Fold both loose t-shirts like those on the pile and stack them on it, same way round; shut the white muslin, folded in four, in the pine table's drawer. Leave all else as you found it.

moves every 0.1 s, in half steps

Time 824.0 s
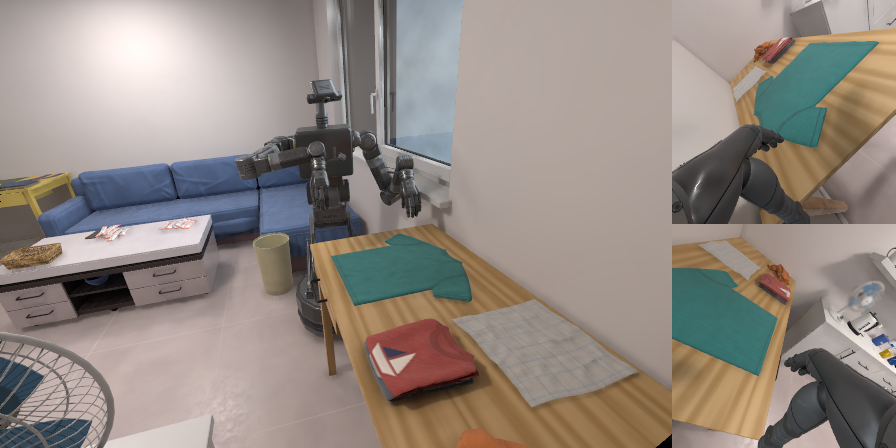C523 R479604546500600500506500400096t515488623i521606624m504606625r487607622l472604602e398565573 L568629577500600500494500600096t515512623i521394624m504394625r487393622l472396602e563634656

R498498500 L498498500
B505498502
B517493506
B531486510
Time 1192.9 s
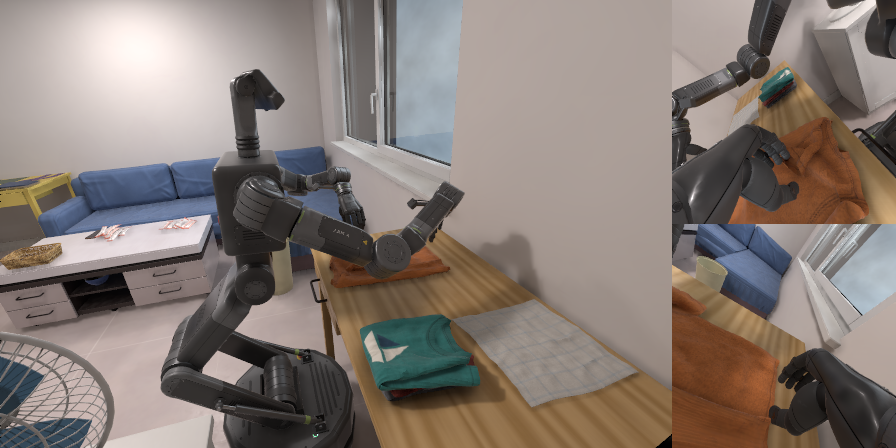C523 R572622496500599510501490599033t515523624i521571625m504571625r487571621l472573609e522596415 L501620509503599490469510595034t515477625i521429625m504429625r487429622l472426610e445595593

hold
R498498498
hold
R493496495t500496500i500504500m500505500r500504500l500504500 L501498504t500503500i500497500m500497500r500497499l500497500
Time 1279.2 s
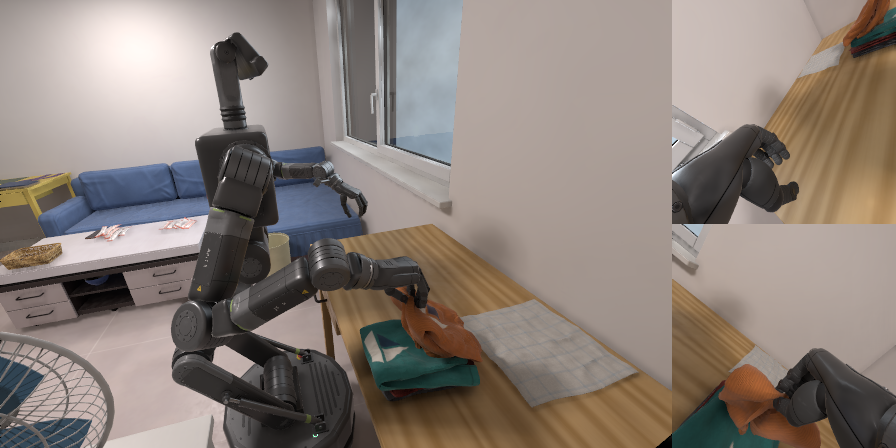C523 R530604383540590514586457529000t515536624i521549625m502547625r487547621l472549609e423605373 L508616541516598492411518543033t515477624i521429625m504429625r488429622l472427609e412575595

R477526494
R479526495
R481526495
R483526495498502500500
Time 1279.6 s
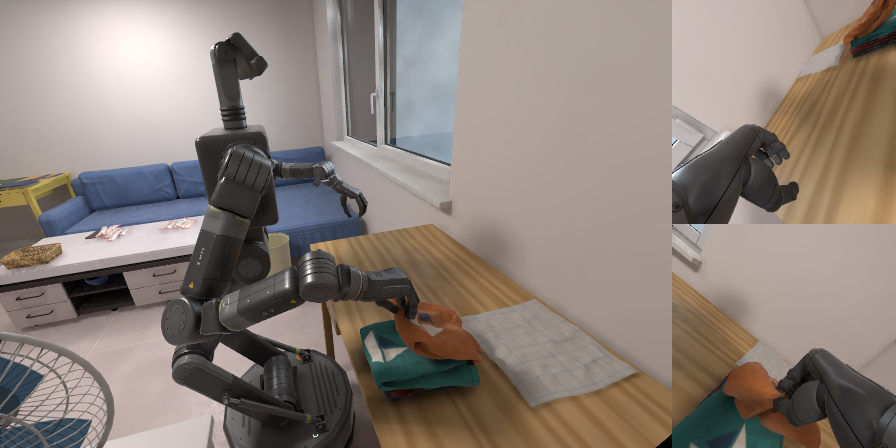C523 R525609381540591513586458528000t515536624i521549625m502547625r487547621l472549609e416604377 L508616541516598492411518543033t515477624i521429625m504429625r488429622l472427609e412575595

R483526495
R483524497
R485522496500502502500e481502519
R488522498
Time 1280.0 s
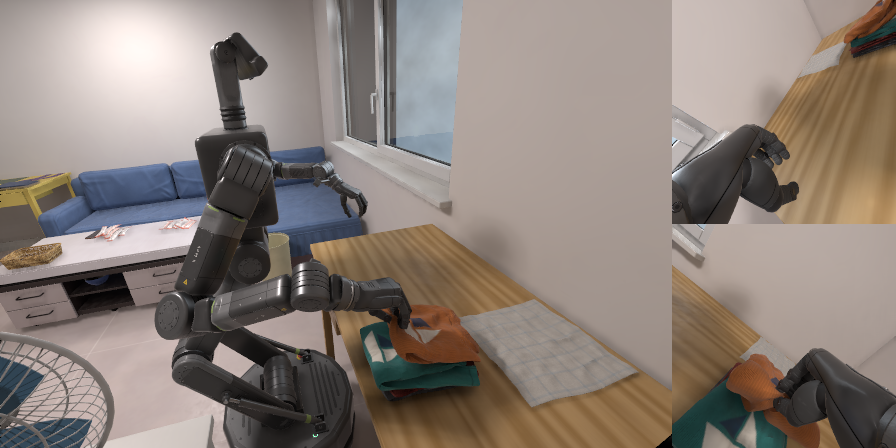C523 R522614380540591512587458527000t515536624i521549625m502547625r487547621l472549609e411604380 L508616541516598492411518543033t515477624i521429625m504429625r488429622l472427609e412575595

R489522498
R491520497500500502500
R493516497
hold
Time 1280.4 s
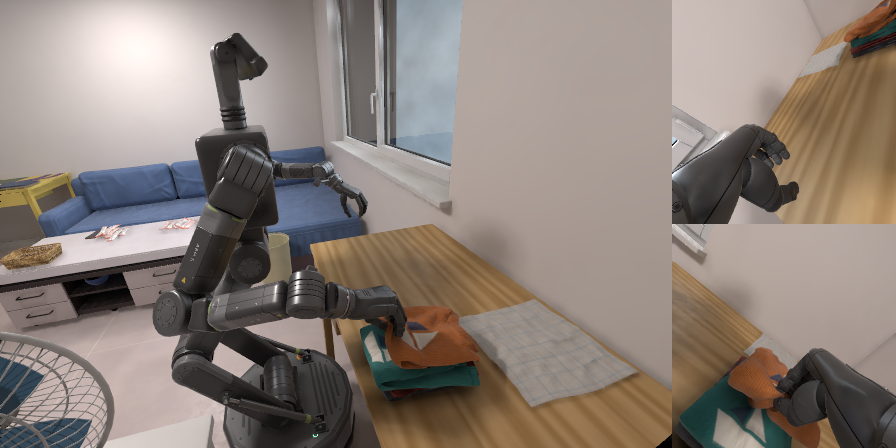C523 R519618380539591512587459527000t515536624i521549625m502547625r487547621l472549609e408604383 L508616541516598492411518543033t515477624i521429625m504429625r488429622l472427609e412575595

R500502500
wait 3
R502500500
R504500497
hold
hold
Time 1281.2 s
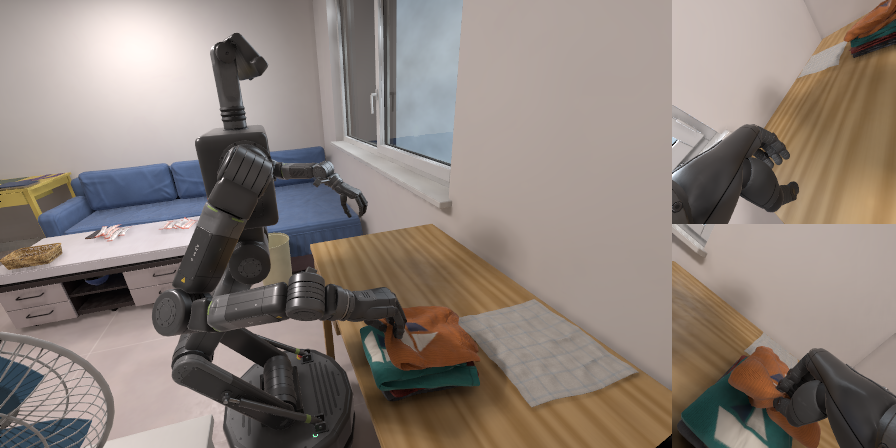C523 R519619380539591512587459527000t515536624i521549625m502547625r487547621l472549609e408604383 L508616541516598492411518543033t515477624i521429625m504429625r488429622l472427609e412575595

hold
R498502500500502500500
R494506499e483488497
R491510497500502500500e478482491
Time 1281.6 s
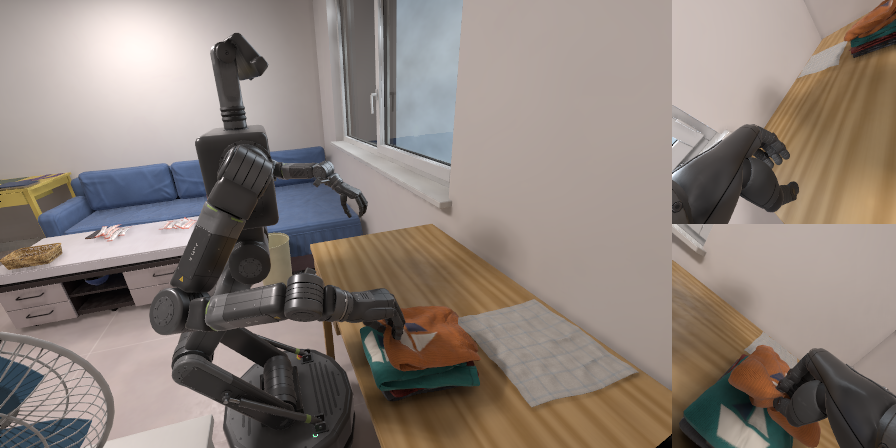C523 R518619379539591512587459526000t515536624i521549625m502547625r487547621l472549609e407603383 L508616541516598492411518543033t515477624i521429625m504429625r488429622l472427609e412575595

R491512497500502500500e478480489
R490514500500504500500e479484495
R490514500500504500500e479484497
R492514499500504500500e481486497
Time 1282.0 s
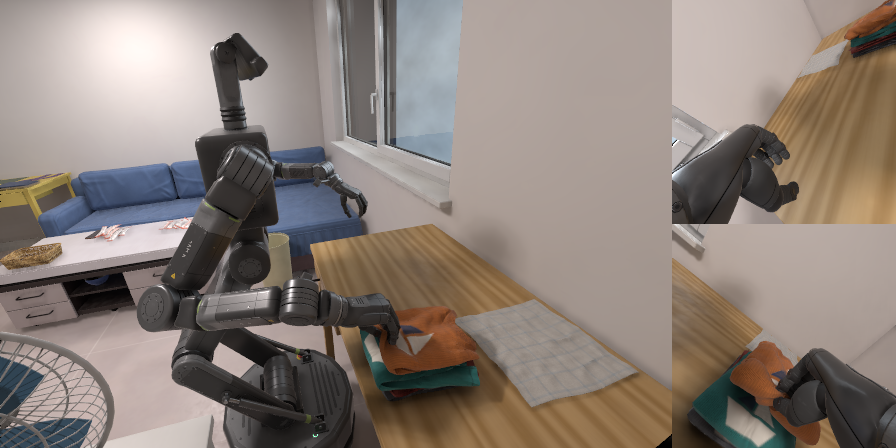C523 R516622379540591511588459524000t515536624i521549625m502547625r487547621l472549609e403600381 L508616541516598492411518543033t515477624i521429625m504429625r488429622l472427609e412575595

R494514499500504500500e483486497
R494514499500504502500e485486496
R496512499500504500500e487486496
R496512499500504500500e487486494
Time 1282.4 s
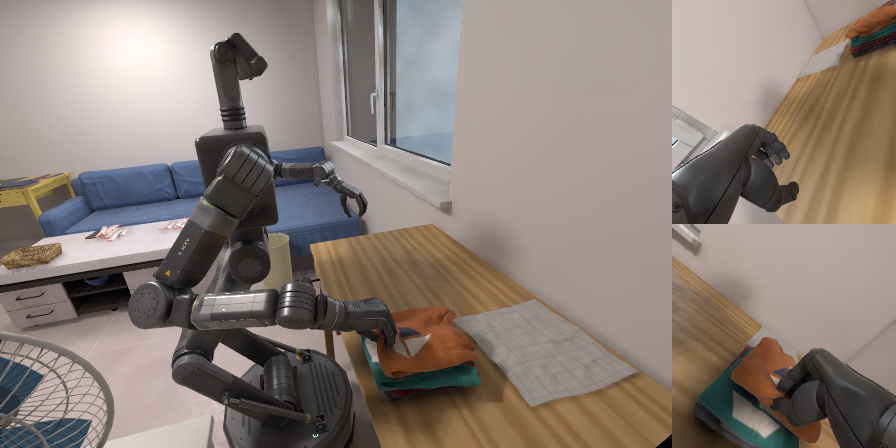C523 R515625379540591510589459522000t514536624i521549625m502547625r487547621l472549609e400597380 L508616541516598492411518543033t515477624i521429625m504429625r488429622l472427609e412575595

R498510500e489488494
R500504500500502500500e495492495
hold
hold
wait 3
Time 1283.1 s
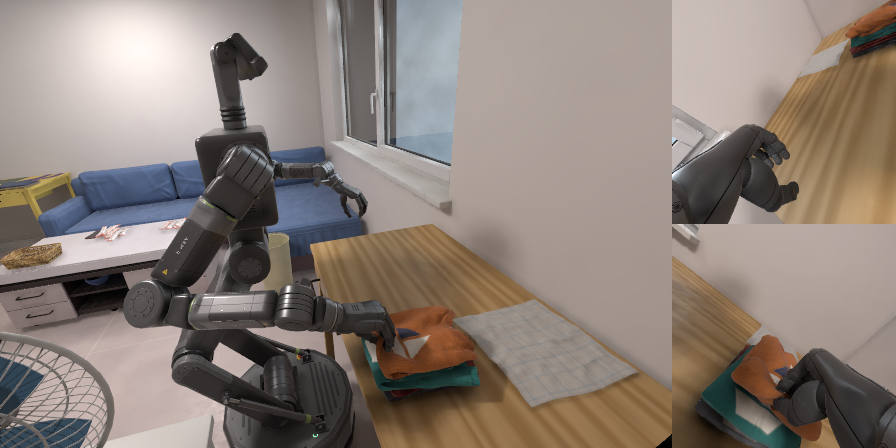C523 R514626379540591509589459521000t514536624i521549625m502547625r487547621l472549609e399595379 L508616541516598492411518543033t515477624i521429625m504429625r488429622l472427609e412575595

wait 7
Rt504528488i498483492m502493496r500501500l500501500
Rt502514495i500496498m501503499r500508501l500506501
R500500500t501496500i500513501m501516501r500518501l499516501
Rt500487500i500519500m501518500r499519501l500521500
Rt500485501i499518500m502515499r501511499l500514500
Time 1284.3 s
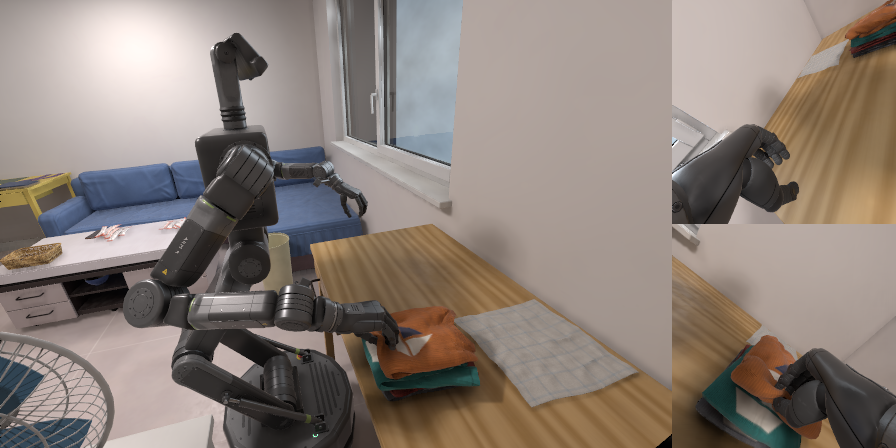C523 R514626379540591509589459521011t515533624i521559626m503559626r487562622l472563610e398595379 L508616541516598492411518543033t515477624i521429625m504429625r488429622l472427609e412575595

Ri499513499m501511500r501508499l501506499
Rt500496500i499505499r501505499l501504499
Ri500501500
Rt500501500m500501500
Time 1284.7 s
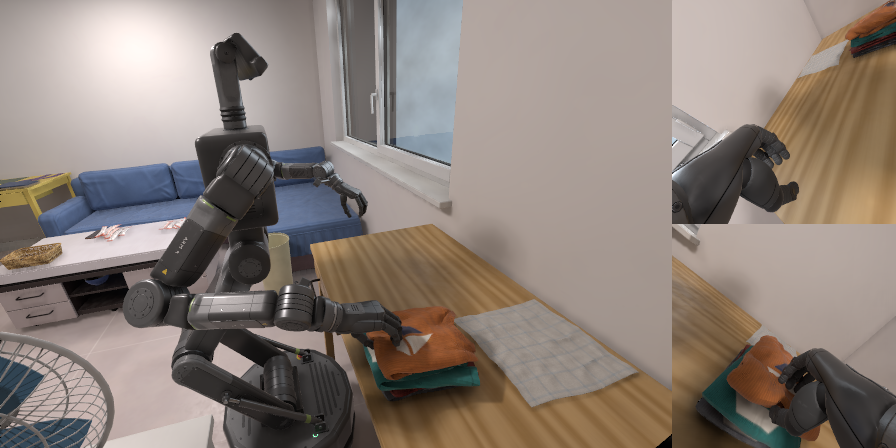C523 R514626379540591509589459521032t515523624i521571625m504570625r488570621l473571609e398595379 L508616541516598492411518543033t515477624i521429625m504429625r488429622l472427609e412575595

hold
hold
R500500500
hold
R498500498
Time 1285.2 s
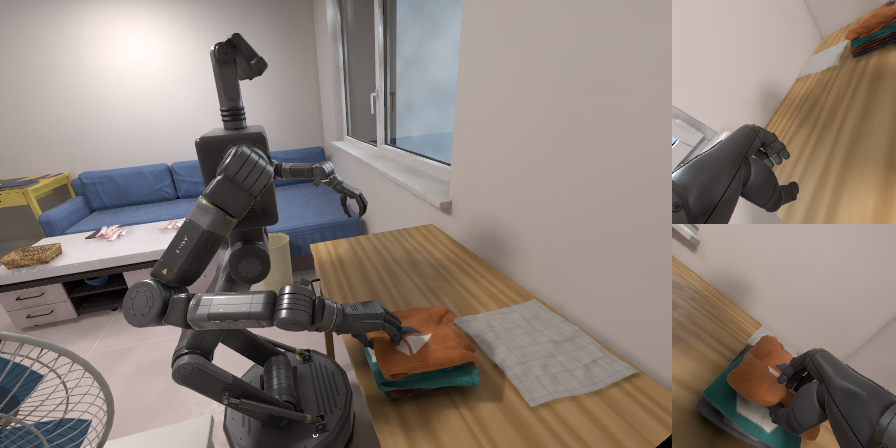C523 R514626379540591509589459521032t515524624i521570626m504570625r488570621l473572609e398595380 L508616541516598492411518543033t515477624i521429625m504429625r488429622l472427609e412575595

R496498499500500502500
R491498497
R491498497498500502500
R489498498
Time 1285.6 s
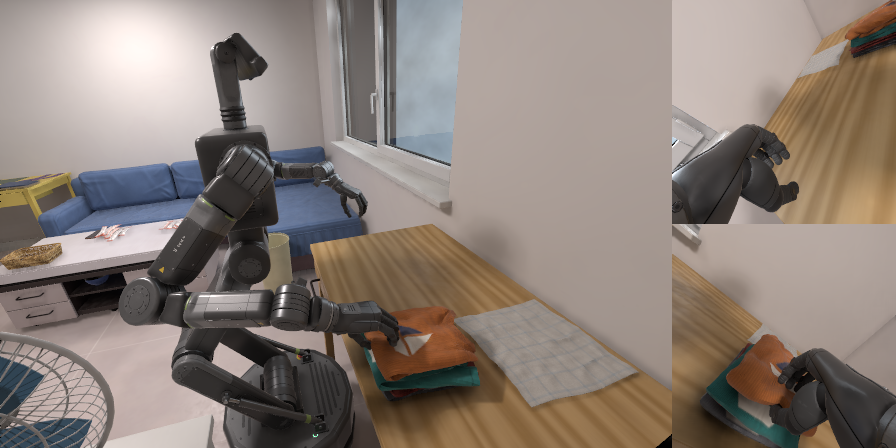C523 R512626378539592509589460521032t515524624i521570626m504570625r488570621l473572609e397594379 L508616541516598492411518543033t515477624i521429625m504429625r488429622l472427609e412575595

R489498498498500502500
R489498496500500502500
R489496496501500504500
R489496496
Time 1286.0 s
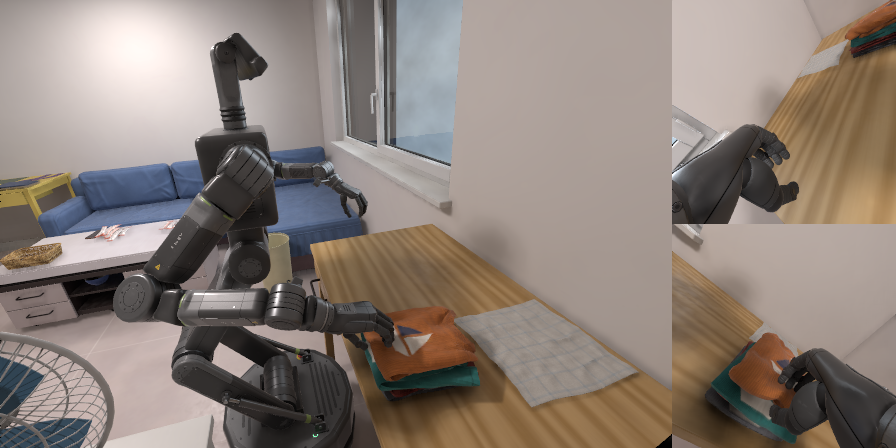C523 R509625377537592508590462521032t515524624i521570626m504570625r488570621l473572609e395592379 L508616541516598492411518543033t515477624i521429625m504429625r488429622l472427609e412575595

R489494498498500502500
R488492498499500504500
R488488498
R487484496499500504500
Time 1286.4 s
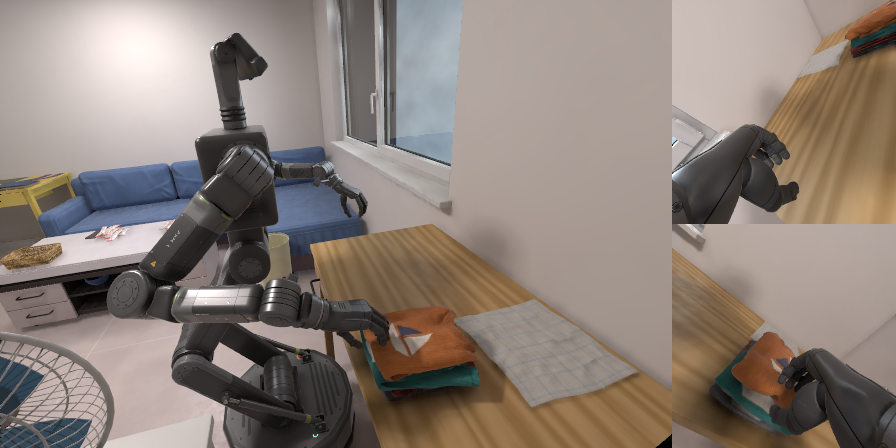C523 R506624377535593508591464521032t515524624i521570626m504570625r488570621l473572609e393590379 L508616541516598492411518543033t515477624i521429625m504429625r488429622l472427609e412575595

R489478496499500504500
R491476497
R496476501
R500476502
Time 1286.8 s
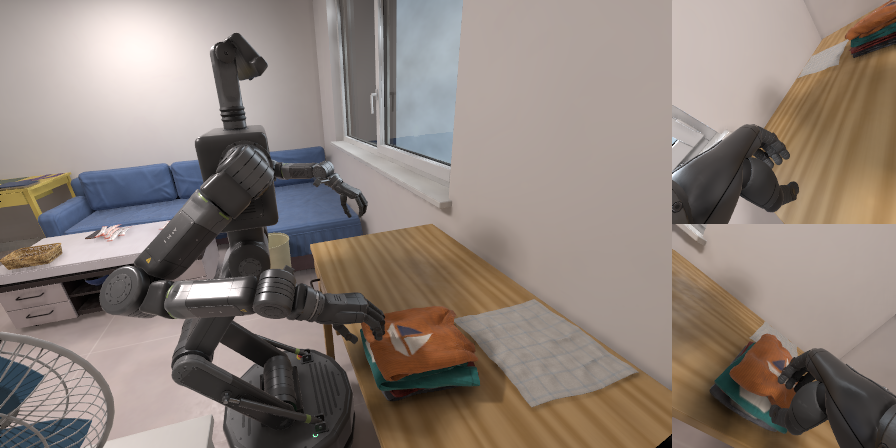C523 R504619376534594507591465521032t515524624i521570626m504570625r488570621l473572609e391587378 L508616541516598492411518543033t515477624i521429625m504429625r488429622l472427609e412575595

R504476501500498502500
R509476505e509506494
R513474506500496500500e517520503
R518474509e521526505
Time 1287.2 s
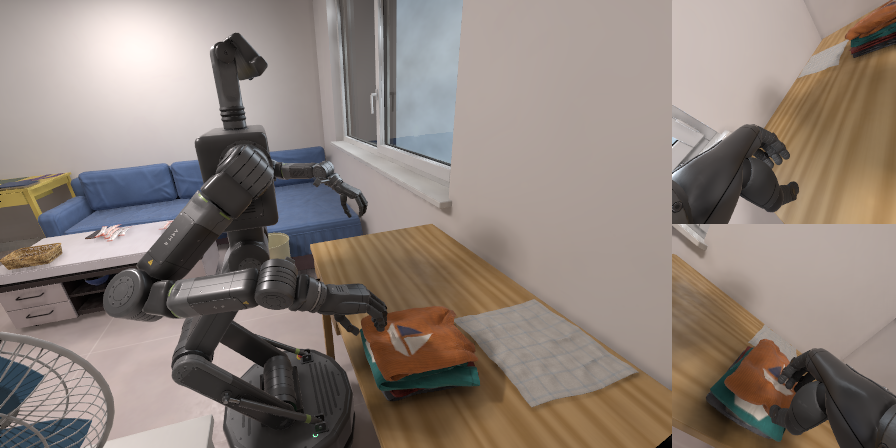C523 R506614377533594508591466523032t515524624i521570626m504570625r488570621l473572609e393588377 L508616541516598492411518543033t515477624i521429625m504429625r488429622l472427609e412575595

R520472511500496500500e523516490
R522470513500494500500e527508477
R527470514500494500500
R529470518500494500500
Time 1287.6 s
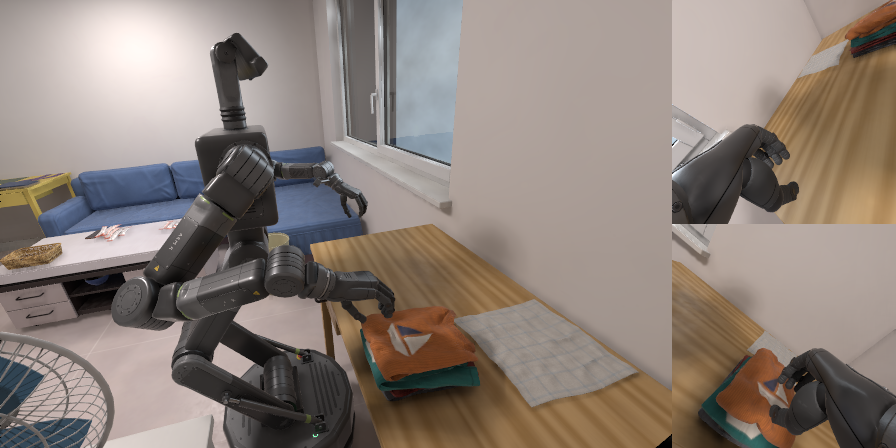C523 R510608380533594509590466526032t515524624i521570626m504570625r488570621l473572609e398591373 L508616541516598492411518543033t515477624i521429625m504429625r488429622l472427609e412575595

R533468519500492500500
R538466520500492500500
R533472517500494500500
R520484509
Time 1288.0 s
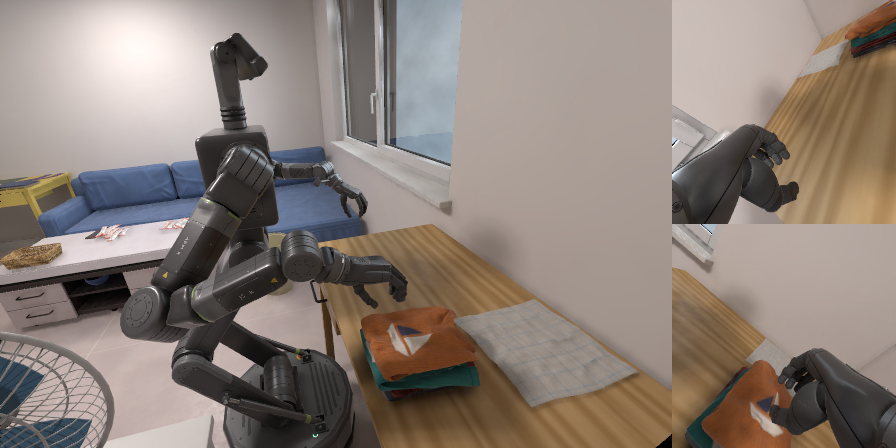C523 R517602384533594510589466531032t515524624i521570626m504570625r488570621l473572609e408592366 L508616541516598492411518543033t515477624i521429625m504429625r488429622l472427609e412575595

hold
hold
hold
R513498508500498502500t500498500i500502500m500502500r500502500l500502500 L503500491500502500500
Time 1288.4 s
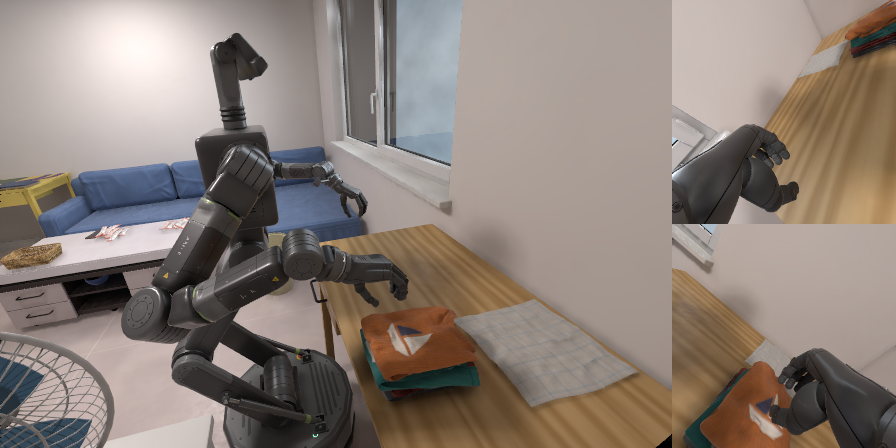C523 R517602384533594511589466531032t515524624i521570626m504570625r488570621l473573609e408592365 L508616541516598492411518543033t515477624i521429625m504429625r488429622l472427609e412575595

R527496514501496504500t500495500i500505500m500505500r500505500l500505500 L505498481500504498500
R537494518499494504500 L507498470
R541494518499494504500 L509498466498504498500
R544494521498494502500 L506498465497504496500
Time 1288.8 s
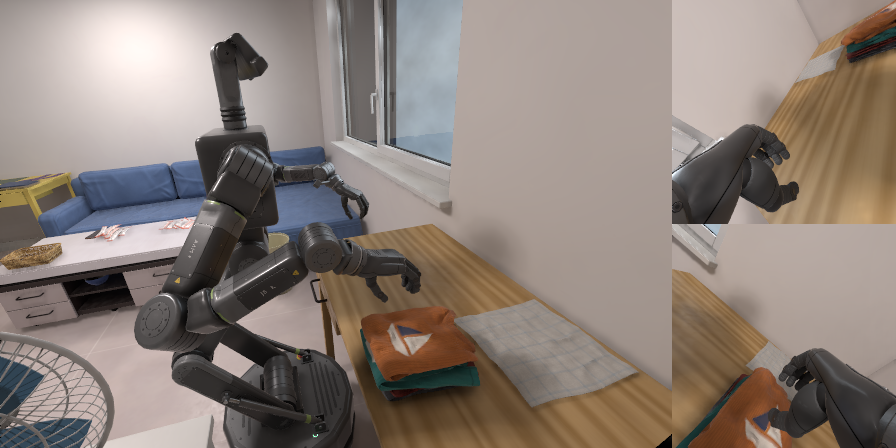C523 R524601388530595511588468534041t515519624i521575626m504575625r488575621l473577609e418593359 L509615535517598491413519545033t515477624i521429625m504429625r488429622l472427609e415579593

R547494525498494502500 L506498465497504496500
R547494527499494504500 L506498463497504496500
R551494528499494504500 L507496458497506496500
R556496532499492504500 L509496456497506496500
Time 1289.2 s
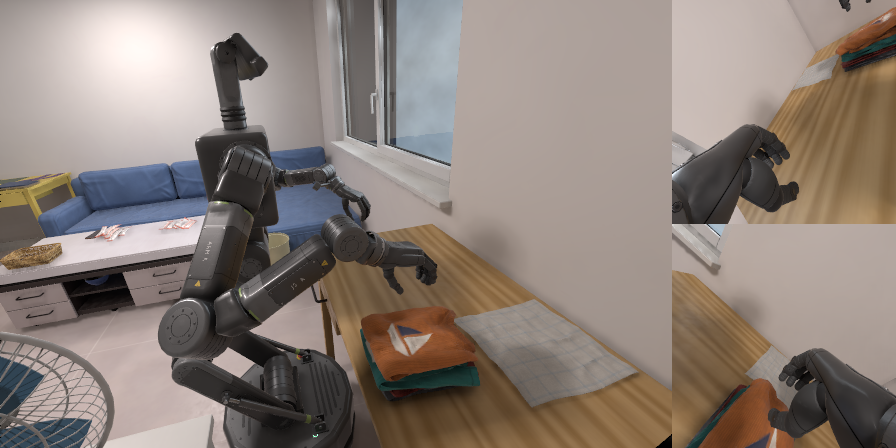C523 R534600393527596512588471539041t515519624i521575626m504575625r488575621l473577609e432592354 L510615527520597489415523548033t515477624i521429625m504429625r488429622l472427609e418584590

R556496534497492505500 L509496454497506496500
R556496535497492505500 L508498452497506496500
R558496535499492504500 L508498452497506496500
R561496537498490502500 L508498452497506496500
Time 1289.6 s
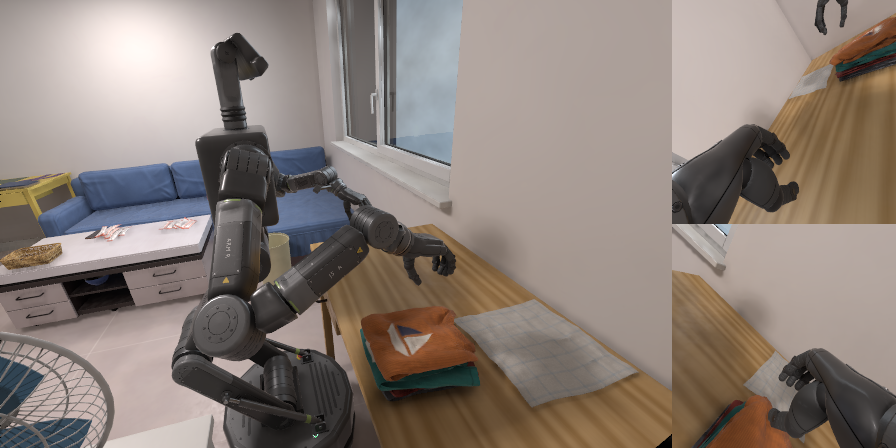C523 R545600400522597511586475544041t515519624i521575626m504575625r488575621l473577609e449588349 L512614517522597487418525551033t515477624i521429625m504429625r488429622l472427609e423590585

R559498539498490502500e579486499 L508496450497506494500
R559498541499490504500 L508496448497506494500
R559498541499492504500 L508496450497506496500
R559500541498492502500 L508498450497508496500
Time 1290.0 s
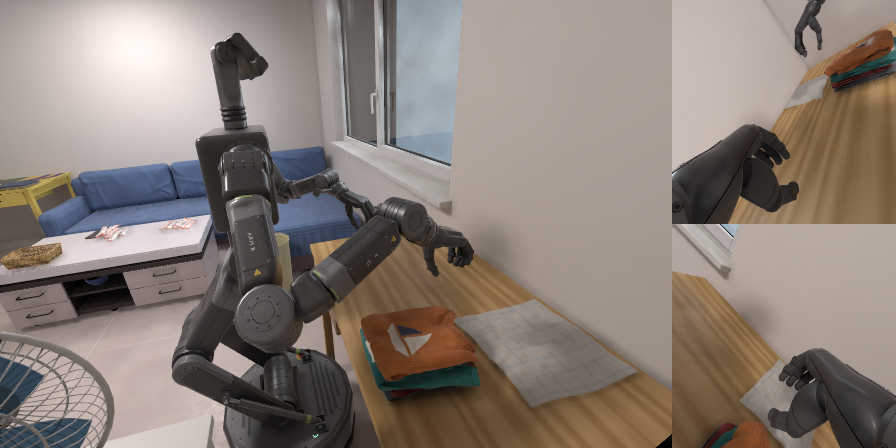C523 R557600408519598511584478550041t515519624i521575626m504575625r488575621l473577609e466585350 L514614506524596484421529554033t515477624i521429625m504429625r488429622l472427609e428596579

R560502543498490502500 L508498450497508494500
R558502545498490502500 L508496448495506495500
R556502546498490502500 L508494450495506497500
R554504544498490502500 L506496450497506496500
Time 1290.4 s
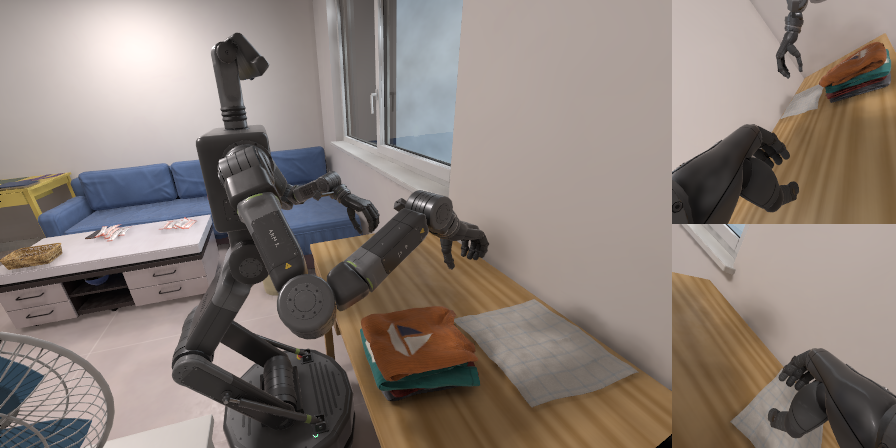C523 R569601417516598511580481557041t515519624i521575626m504575625r488575621l473577609e480585356 L516613495526595480425533557033t515477624i521429625m504429625r488429622l472427609e433601573

R553504542498492502500 L507498452497506494500
R551506540498492502500 L507498454495506495500
R549506541498492500500 L507496456495506497500
R545506541498492500500 L505496457497506496500
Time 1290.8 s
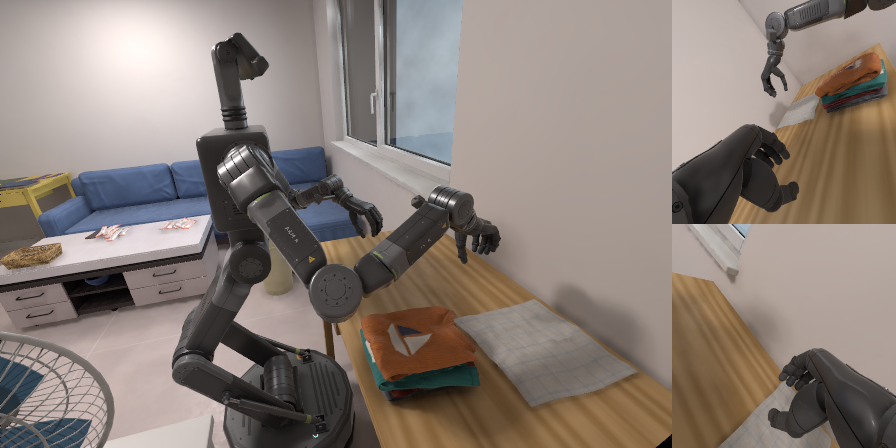C523 R579603425513599510577483562041t515519624i521575626m504575625r488575621l473577609e492586366 L517613485528593477428536559033t515477624i521429625m504429625r488429622l472427609e437605566

R543506540498492500500 L505496457497506496500
R541506538498492502500 L504496459497504496500
R538506536498492502500 L504496463497504496500
R536506533498494500500 L503496467497504496500
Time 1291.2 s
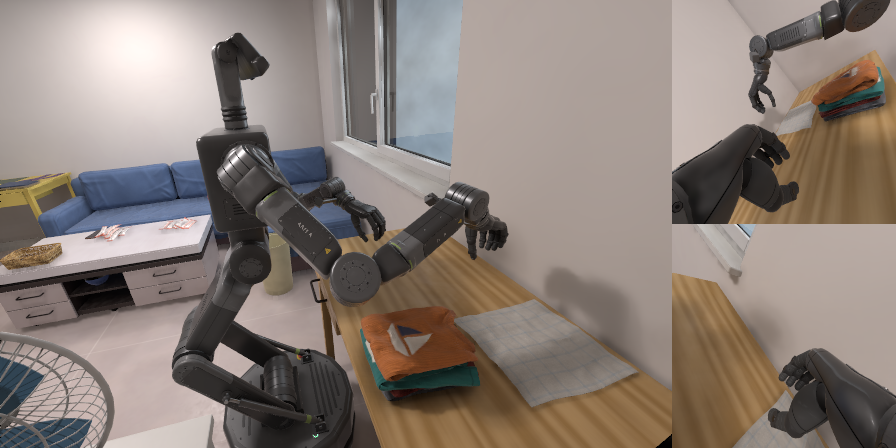C523 R588604433511599510574485566041t515519624i521575626m504575625r488575621l473577609e501585375 L519612477529592475431539561033t515477624i521429625m504429625r488429622l472427609e441607560

R531506531498494500500 L503496469498504498500
R527506528498494500500 L502496473498504498500
R522504525 L502496475498504498500
R512500514 L500498486498502498500
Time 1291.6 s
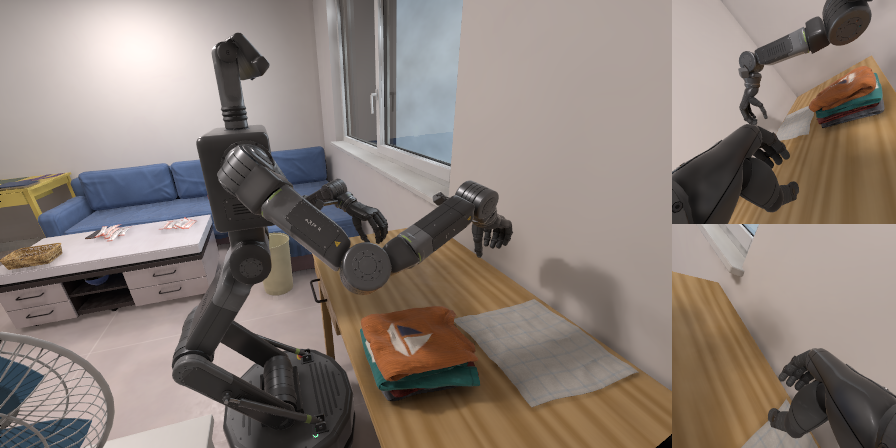C523 R593606438510599509571487569041t515519624i521575626m504575625r488575621l473577609e506584383 L520612471530592473433540562033t515477624i521429625m504429625r488429622l472427609e444609556

R505498505
hold
L498498502
hold
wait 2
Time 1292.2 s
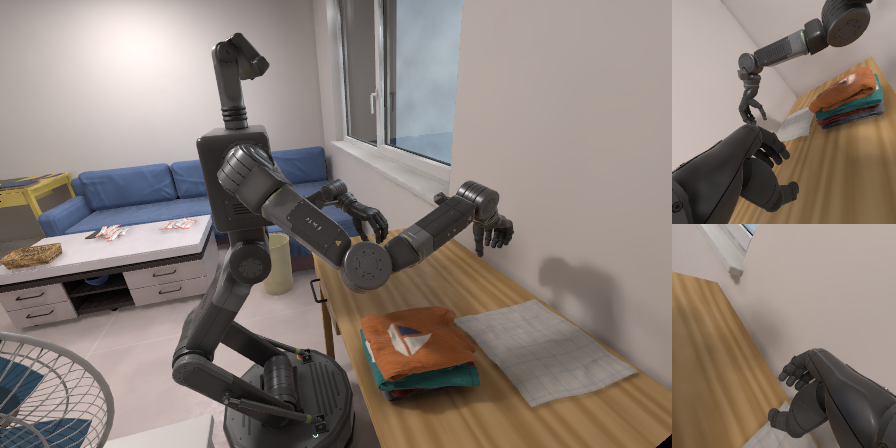C523 R594606438510599509572486569041t515519624i521575626m504575625r488575621l473577609e507584383 L520612471530591472433541562033t515477624i521429625m504429625r488429622l472427609e444609555

R494496503 L497498505
hold
L497498505
hold
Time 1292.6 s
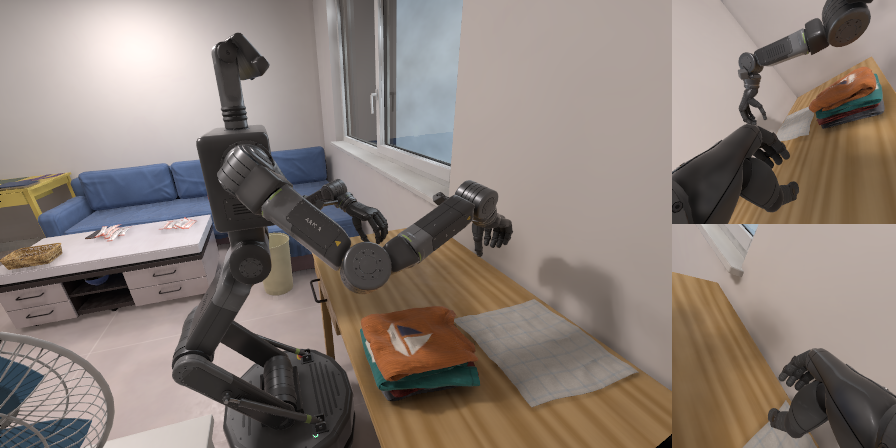C523 R593606438510599509572486569041t515519624i521575626m504575625r488575621l473577609e506584383 L519612472530591473433541562033t515477624i521429625m504429625r488429622l472427609e443609556

hold
hold
B501498496
B503490485
B505478468
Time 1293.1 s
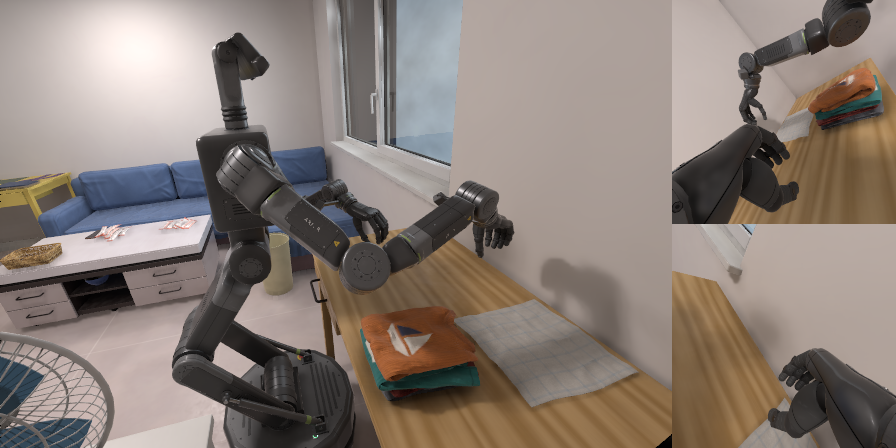C523 R593606435510599509573486567041t515519624i521575626m504575625r488575621l473577609e506584380 L520612470529591472434541563033t515477624i521429625m504429625r488429622l472427609e446609554

R501500494 B506467452
B507461442
B508457437
B508459439
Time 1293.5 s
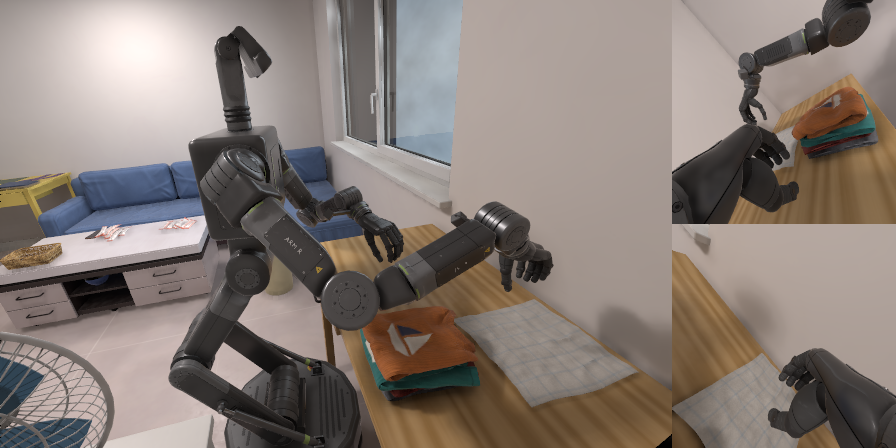C523 R593606391511599507583486554041t515519624i521575626m504575625r488575621l473577609e497584354 L526612438524591468446540574033t515477624i521429625m504429625r488429622l472427609e467609535

B507463445
R495494507 B505473458
B503484476
hold
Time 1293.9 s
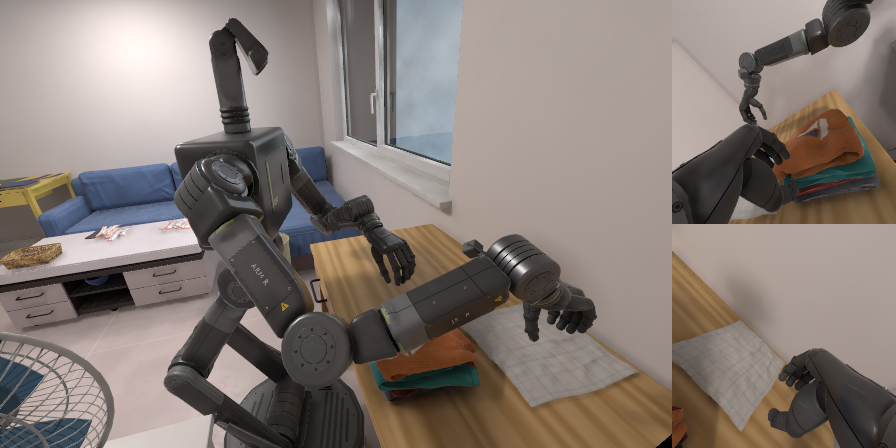C523 R586606358513599506589486543041t515519624i521575626m504575625r488575621l473577609e486584334 L526612413520592465456540580033t515477624i521429625m504429625r488429622l472427609e480609518

hold
hold
hold
hold
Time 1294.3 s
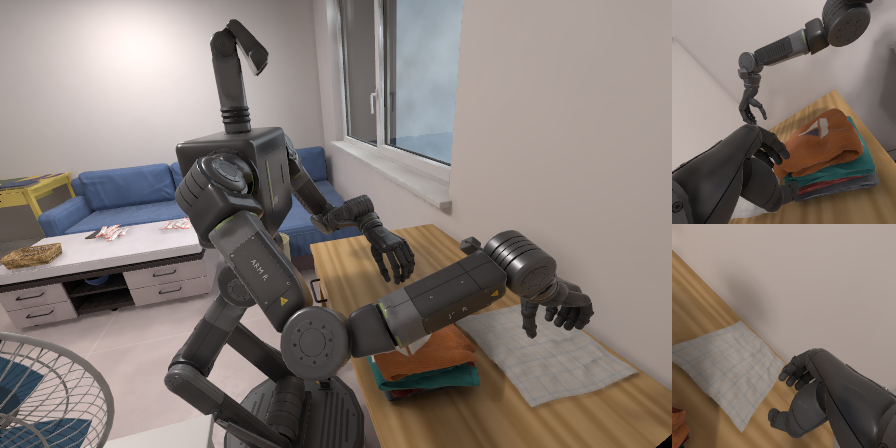C523 R586606361513599505589486543041t515519624i521575626m504575625r488575621l473577609e487584334 L526612415520591464455541580033t515477624i521429625m504429625r488429622l472427609e480609518

hold
hold
hold
hold
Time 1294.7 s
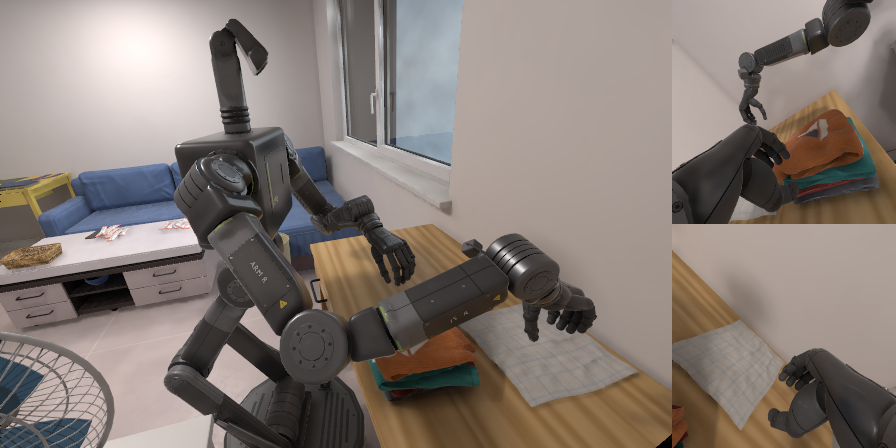C523 R586606359512599506589486543041t515519624i521575626m504575625r488575621l473577609e487584334 L526612414520591465456540580033t515477624i521429625m504429625r488429622l472427609e480609518

Lt502499500i500498501
Lt523488499i501488501m500490503r500497501
Lt545468488i503459494m500469504r499484502l498492500
Lt550449472i504443482m500438492r497453495l493477496
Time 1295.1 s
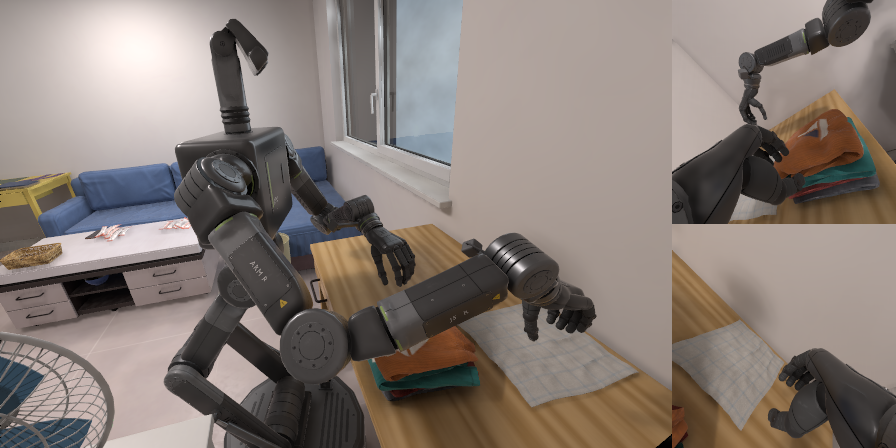C523 R586606360512599506589486543041t515519624i521575626m504575625r488575621l473577609e487584334 L526612414520591465456541580036t537467623i522415626m504418629r488424623l472425609e480609518

Lt528439458i505444473m500436481r495438482l490463487
Lt499446459m500455479r496447476l491461479
Lt486465473r498475484l495477485
Lt489485489i501494494m501490491r499490491l498490491
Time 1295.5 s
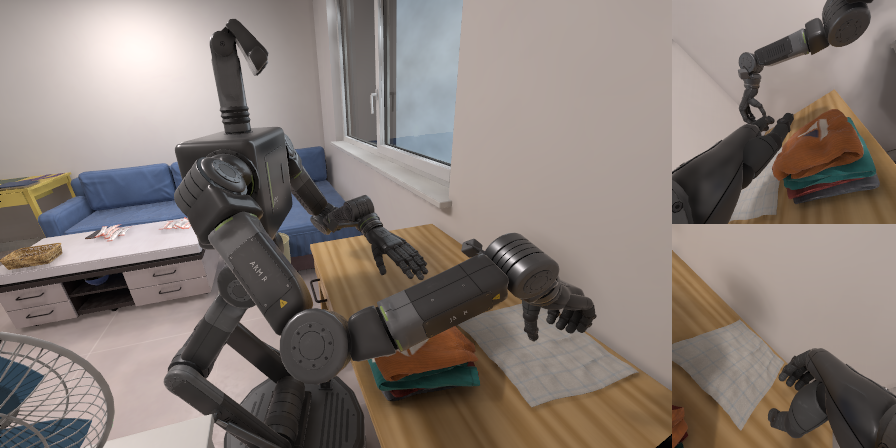C523 R586606360512599506589486543041t515519624i521575626m504575625r488575621l473577609e487584334 L526612414520591465456541580029t563401577i527359600m504354610r483361603l461383592e480609518

Lt493495497i500497497m501493492r500495494l499497496
L495500495t497499500l499496495
L489504480498504500500r500497497l499496496
L482510464498506498500m500499499
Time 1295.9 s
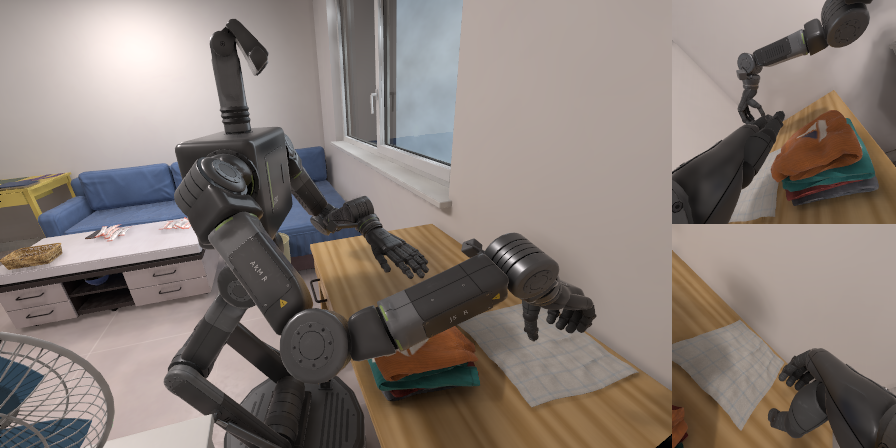C523 R586606360512599506589486543041t515519624i521575626m504575625r488575621l473577609e487584334 L525613413519591464456541580029t556396574i527357597m505347602r483356597l460378586e480609516

L479512455498508498500l500499499
L474514452498508498500l500499499
L474516450498510498500l500499498
L473518446498510498500l500499498
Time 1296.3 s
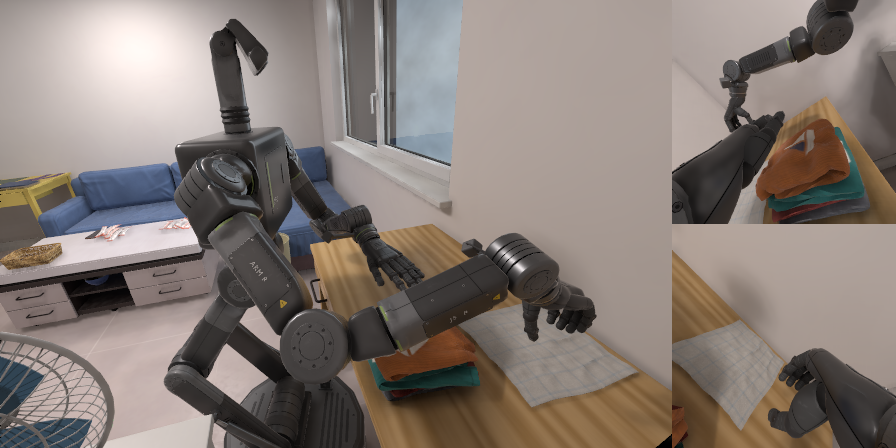C523 R586606359512599506589486543041t515519624i521575626m504575625r488575621l473577609e487584334 L521616402518591462461542582030t556396574i527357597m505347602r482355597l460377585e479611510

L473518446496510499500l500499498
L473522448496510499500l500499499
L476524451496508499500
L476526453496508499500
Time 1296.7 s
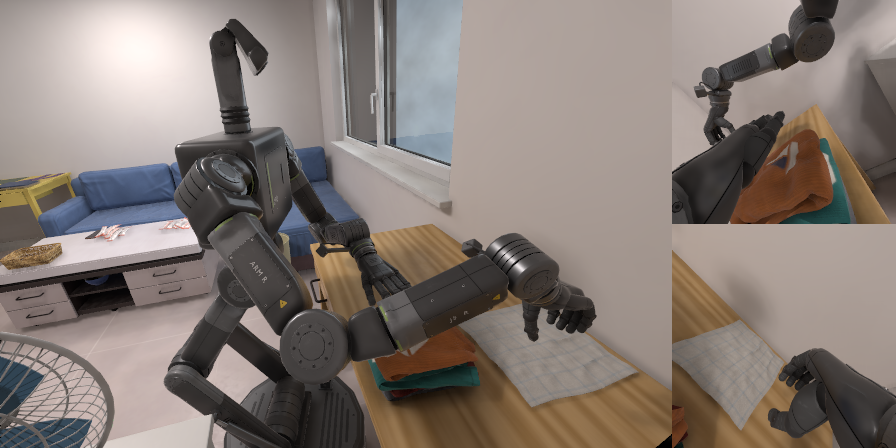C523 R586606359512599506589486543041t515519624i521575626m504575625r488575621l473577609e487584334 L516621391516590459467544583030t556396574i527357597m505347602r482355597l460377586e479613502

L477526459498508498500l500498498
L482528464498506498500
L487528472498504500500
L491530481498504500500
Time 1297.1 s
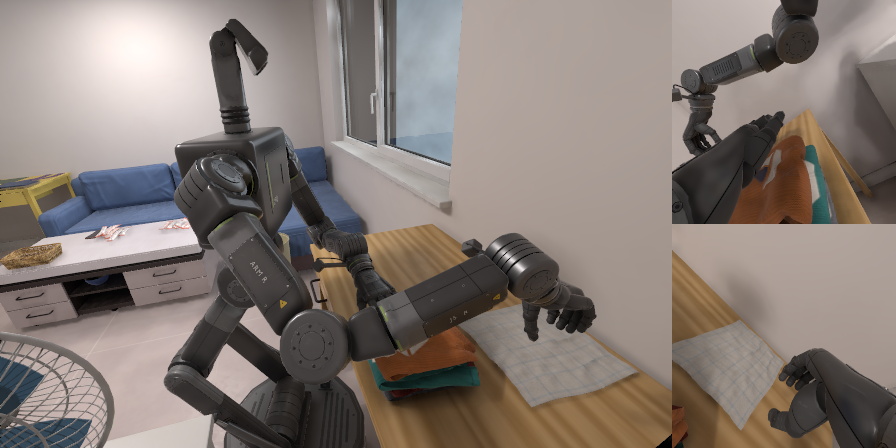C523 R586606359512599506589486543041t515519624i521575626m504575625r488575621l473577609e487584334 L512627383515589457471546584030t556396574i527357597m505347602r482355597l460376585e477614497

L492532491l499499499
L496532499
L498534502
L498536502
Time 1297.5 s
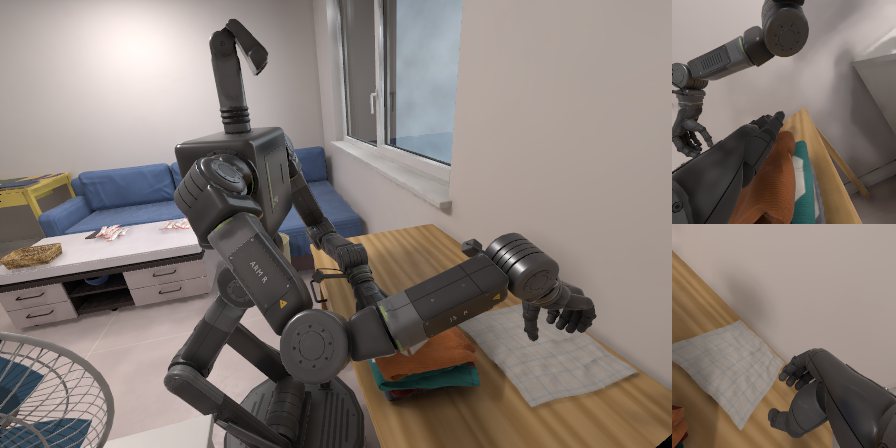C523 R586606360512599506589486543041t515519624i521575626m504575625r488575621l473577609e487584334 L512634381514589456472546584030t556396574i527357597m505347602r482355597l460376584e476614497

L498536502
L498532502
L498528502
L498524502
